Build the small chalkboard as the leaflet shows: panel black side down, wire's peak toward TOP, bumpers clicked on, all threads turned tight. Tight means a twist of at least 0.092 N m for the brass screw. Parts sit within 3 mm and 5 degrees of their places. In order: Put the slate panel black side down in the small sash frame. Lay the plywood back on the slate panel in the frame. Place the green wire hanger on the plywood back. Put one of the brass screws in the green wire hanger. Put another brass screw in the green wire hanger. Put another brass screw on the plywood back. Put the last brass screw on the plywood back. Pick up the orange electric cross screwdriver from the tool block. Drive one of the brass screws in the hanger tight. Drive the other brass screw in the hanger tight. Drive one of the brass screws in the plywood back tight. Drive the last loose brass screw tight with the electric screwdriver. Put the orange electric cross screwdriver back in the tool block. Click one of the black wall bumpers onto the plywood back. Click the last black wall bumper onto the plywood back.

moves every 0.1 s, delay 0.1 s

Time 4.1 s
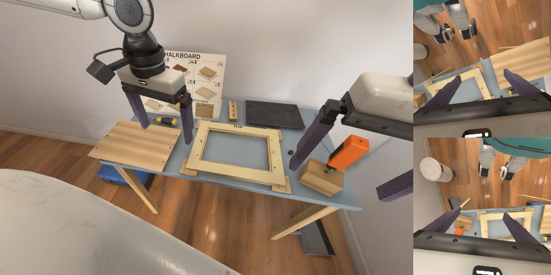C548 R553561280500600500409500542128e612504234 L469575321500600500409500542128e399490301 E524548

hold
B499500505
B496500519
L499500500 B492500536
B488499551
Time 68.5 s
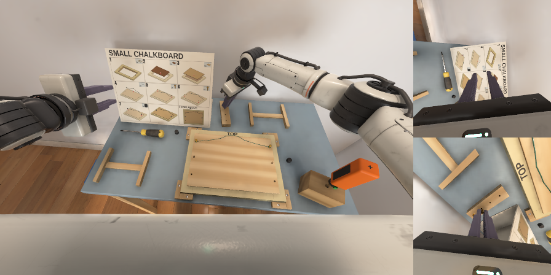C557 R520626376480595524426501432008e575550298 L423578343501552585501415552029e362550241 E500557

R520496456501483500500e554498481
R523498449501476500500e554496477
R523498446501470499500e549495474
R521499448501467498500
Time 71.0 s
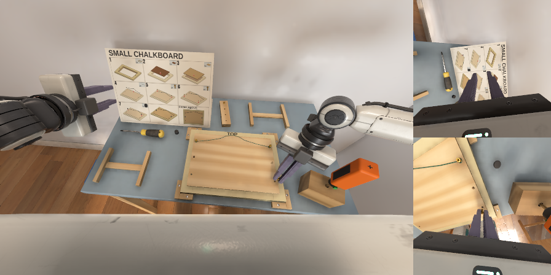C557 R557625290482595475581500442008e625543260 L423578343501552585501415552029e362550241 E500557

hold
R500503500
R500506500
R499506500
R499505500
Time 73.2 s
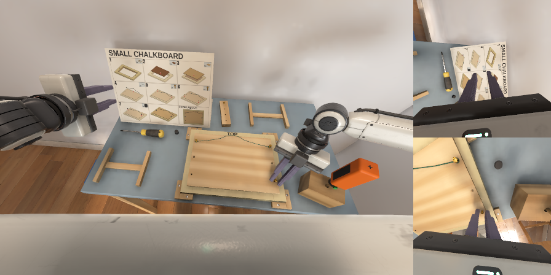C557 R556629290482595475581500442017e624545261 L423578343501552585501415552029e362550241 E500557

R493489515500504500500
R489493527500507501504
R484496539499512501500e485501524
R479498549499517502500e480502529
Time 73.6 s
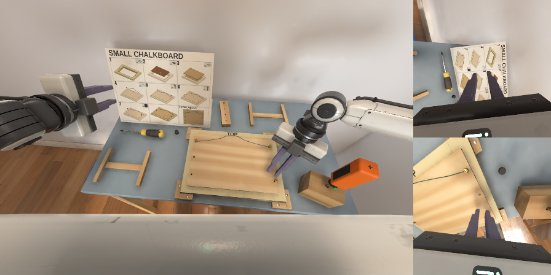C557 R552626301478595477574500433017e620545267 L423578343501552585501415552029e362550241 E500557

R476500555500522502500
R476501557500527502500
R477500555500531503500
R478500552500533504500
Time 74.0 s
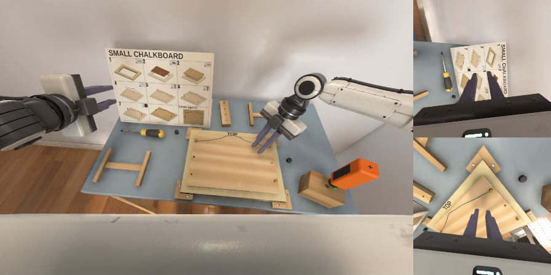C557 R542626325468594486543501410021e611548278 L423578343501552585501415552029e362550241 E500557

R479499550501534504500
R481499548501534504500e487503511
R482499547501534504500e487501511
R482498548501533504500e485500512
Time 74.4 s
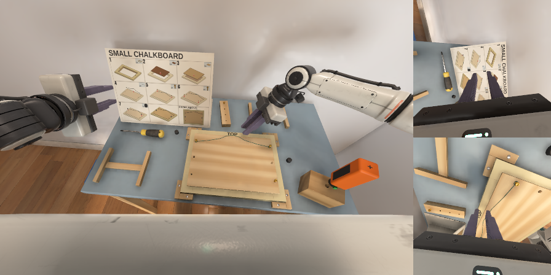C557 R534625346460591504494502400021e604549284 L423578343501552585501415552029e362550241 E500557

R481496551502533504500
R480496555502533504500
R479496557501530505500
R479495557501526504500
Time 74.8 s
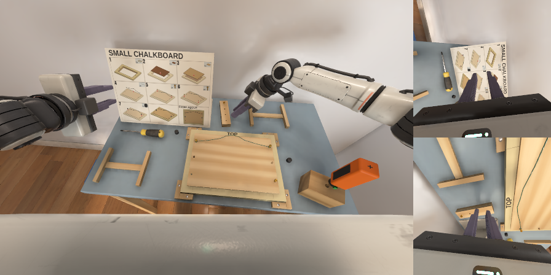C557 R525624370461589525449501414021e592550291 L423578343501552585501415552029e362550241 E500557

R481496550502520503500
R484498541502514502500
R490504529501509501500
R494509517501505500500
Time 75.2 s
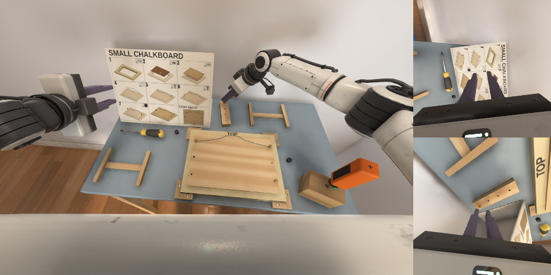C557 R518623387464587534430499428021e575551298 L423578343501552585501415552029e362550241 E500557

R498514508501503500500
R499514503
R500510500
R500504500
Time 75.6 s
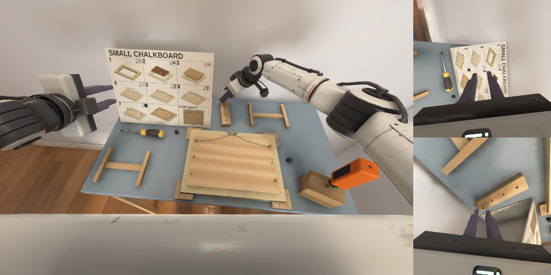C557 R517628389465587535429500430021e571554298 L423578343501552585501415552029e362550241 E500557

hold
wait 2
R501504500
R501508500500499500500
R500509500
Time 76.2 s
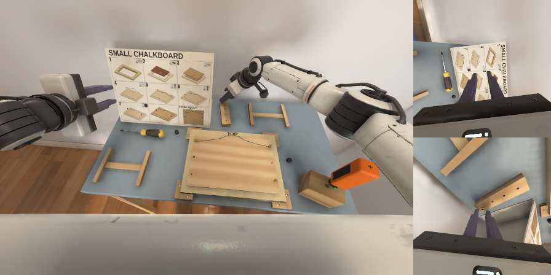C557 R518630390465587535429500430021e570555298 L423578343501552585501415552029e362550241 E500557

R500507501500500500479
hold
R500501500
hold
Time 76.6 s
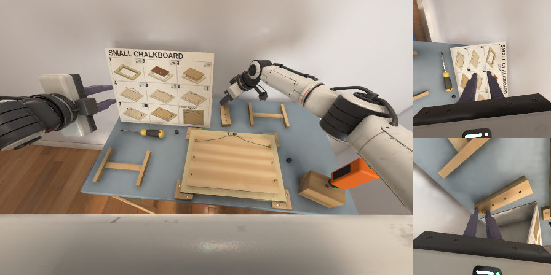C557 R518632390465587535429500430021e569556298 L423578343501552585501415552029e362550241 E500557

hold
hold
R500499500
R500491499e506492502
R500483498500499500500
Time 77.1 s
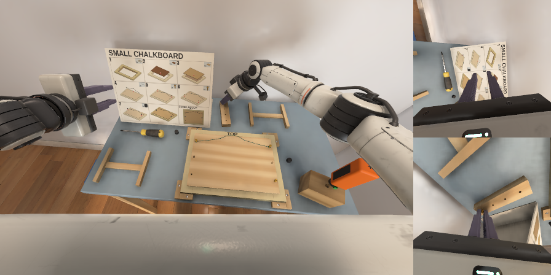C557 R518632390465587535429500430008e570554298 L423578343501552585501415552029e362550241 E500557

R499484490500496500500
R497489479499493500500
R495494465499489499500
R491497453498484499500
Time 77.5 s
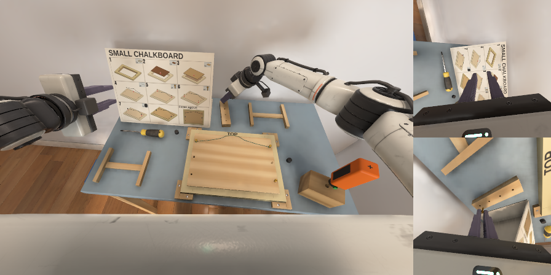C557 R517625383463587533434500425008e580552296 L423578343501552585501415552029e362550241 E500557

R486499444496477499500e524499491
R482499441495471499500e515498494
R482498443496467500500
R482498447496466500500
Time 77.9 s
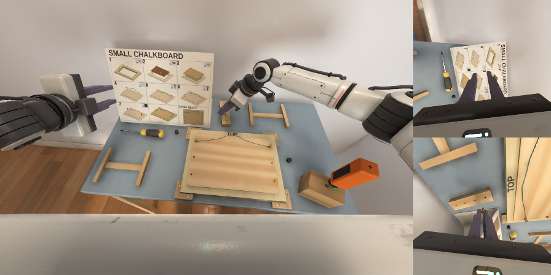C557 R511625360456589514465498406008e588552293 L423578343501552585501415552029e362550241 E500557

R482497451496466501500
R482496453497466501500
R482495454498466502500
R482495454499466503500e487500505
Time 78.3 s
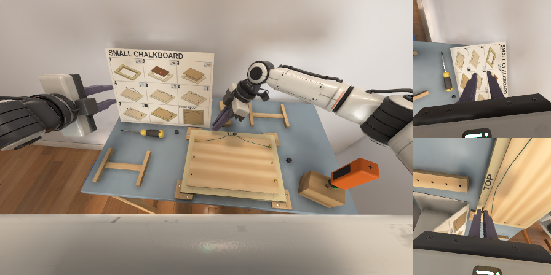C557 R503623338455588487516494401008e585554294 L423578343501552585501415552029e362550241 E500557

R480495452500467503500e486499506
R478494450501468503500e486500505
R475493448502470503500
R473492449502475503500
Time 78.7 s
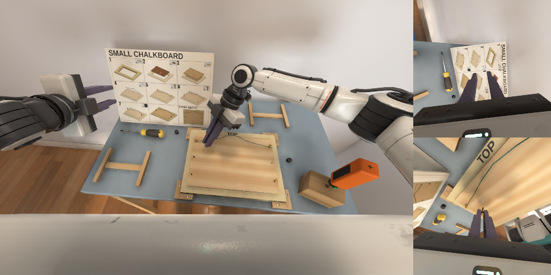C557 R494621317463587467561496421008e579554296 L423578343501552585501415552029e362550241 E500557

R475495454501481502500
R479498463501486501500
R485503474500491501500
R491508484500495500500
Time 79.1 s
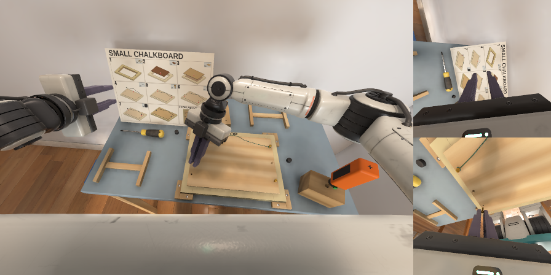C557 R483619299470587460580500440008e572556297 L423578343501552585501415552029e362550241 E500557

R496512493500498500500
R499512499e498503499
R500509501e500501500
R500505500
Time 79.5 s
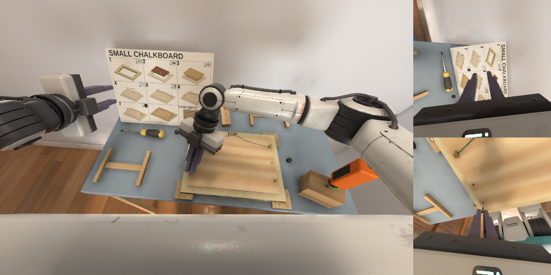C557 R482624296472587459582500442008e571557297 L423578343501552585501415552029e362550241 E500557

hold
hold
hold
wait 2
R499503501
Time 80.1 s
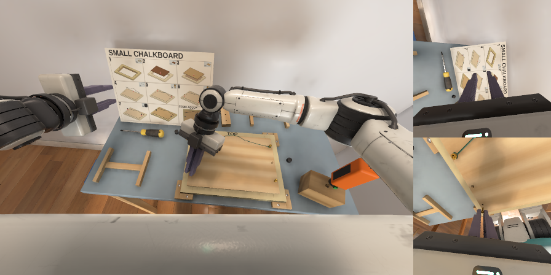C557 R482625296471587459582500442008e571557297 L423578343501552585501415552029e362550241 E500557

R499506502
R500506501
R500505501
R500505500
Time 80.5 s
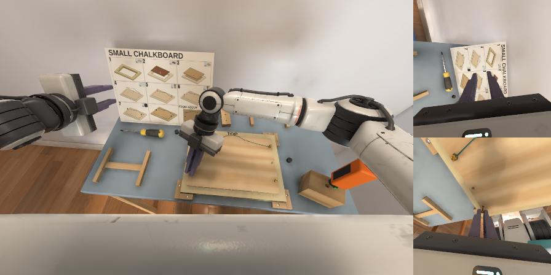C557 R482627297471587459582500442008e570558297 L423578343501552585501415552029e362550241 E500557

R500504500
R500502499
R499502499
hold
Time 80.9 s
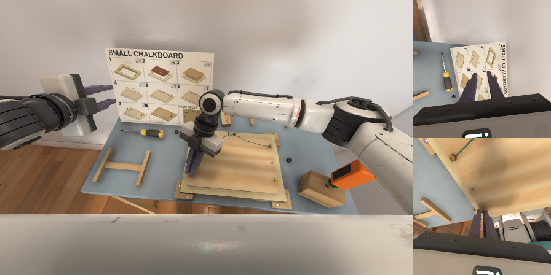C557 R482628296471587459582500442008e570559297 L423578343501552585501415552029e362550241 E500557

R500501500
R500501500
R500502500
hold
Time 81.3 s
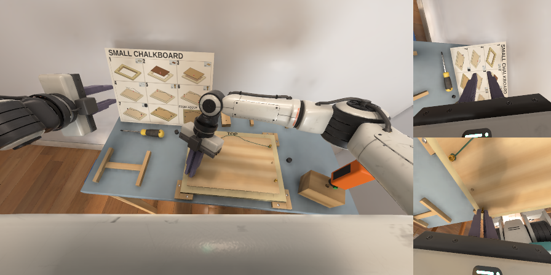C557 R481629296471587459582500442008e570559297 L423578343501552585501415552029e362550241 E500557

hold
hold
R501503500
R501505500500500500510
R501504501500500500509
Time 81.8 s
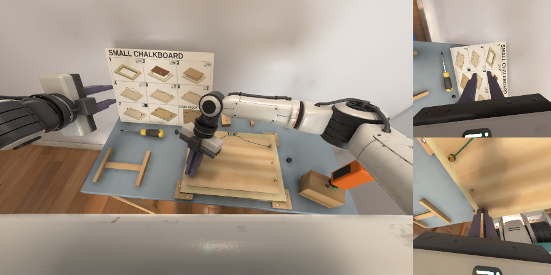C557 R482630296471587459582500442008e570560296 L423578343501552585501415552029e362550241 E500557

hold
hold
R500499499
R502490499
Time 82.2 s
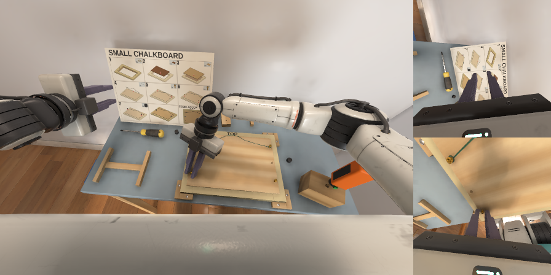C557 R482630296471587459582500442017e570560296 L423578343501552585501415552029e362550241 E500557

R506480499
R517472497501499499500
R529467495502498498540
R538467493503498498540e535476497
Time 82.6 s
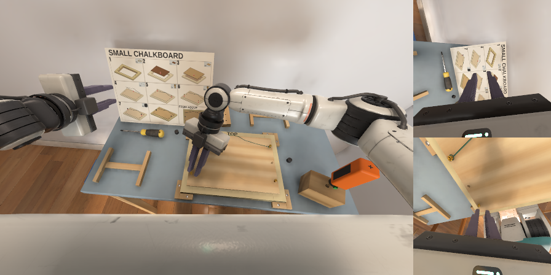C557 R489619295473588461582500443017e578554296 L423578343501552585501415552029e362550241 E500557

R543468492503498497540
R546470492503497496540
R547471493503496496528
R548473493504496496500
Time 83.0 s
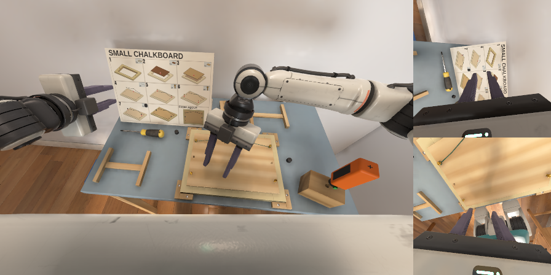C557 R508606292479591465584499446057e594545292 L423578343501552585501415552029e362550241 E500557

R550474493504496495500
R550475493504496495500e535478478
R550476494504496496500
R551478494504497496500
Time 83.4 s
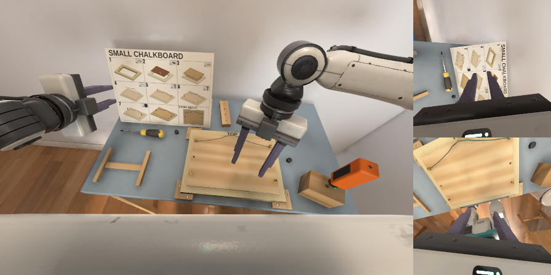C557 R530595289486595471587498451066e610536282 L423578343501552585501415552029e362550241 E500557

R551479495504498497500
R551479495504498498500
R551480494503498498500
R552481494502499498500
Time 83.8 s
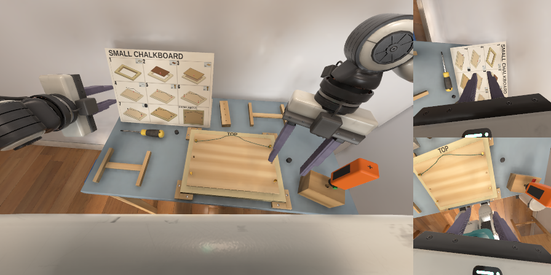C557 R552586286489597477588499453066e624532264 L423578343501552585501415552029e362550241 E500557

R552482495502500499500
R552483495
R552485495501501499500
R551488495501501499500
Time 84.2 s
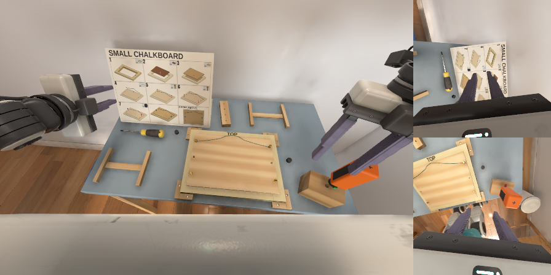C557 R575578284490597480588500452066e632529244 L423578343501552585501415552029e362550241 E500557

R548491496501500499500
R539497497
R528503498501500499500
R515509499
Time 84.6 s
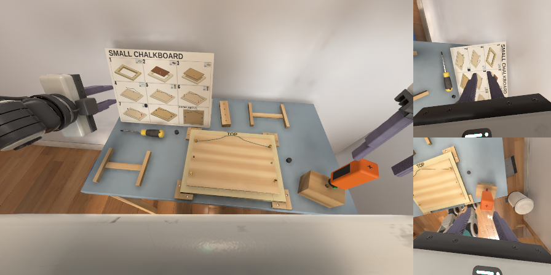C557 R592577282490598482588500452066e634529230 L423578343501552585501415552029e362550241 E500557

R505512499
R500509501
hold
R500501500
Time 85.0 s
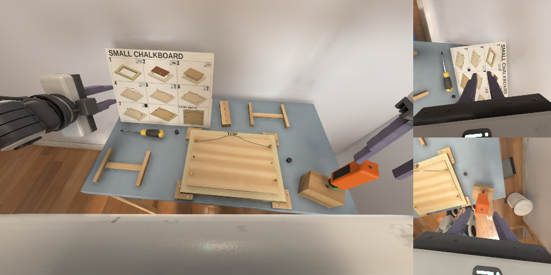C557 R593580282490598482588500452066e634529229 L423578343501552585501415552029e362550241 E500557

hold
hold
hold
R499508500500499500500
R498518500500498500500
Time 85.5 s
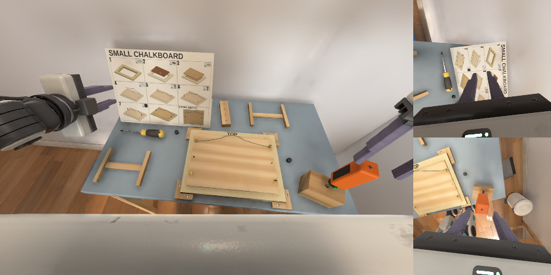C557 R593581282490598482588500452066e634529229 L423578343501552585501415552029e362550241 E500557

R499528500
R500535500
R500538500
R500537500
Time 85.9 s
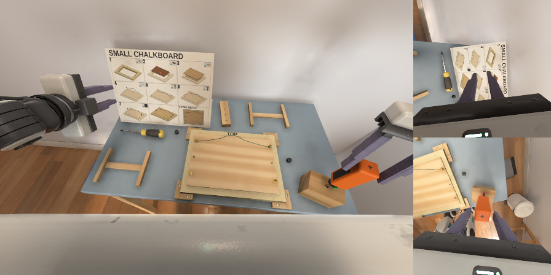C557 R592594282491598481588500453066e634530228 L423578343501552585501415552029e362550241 E500557

R500531500
R500522500500500501460
R500511500500500500460
R500503501501500500460
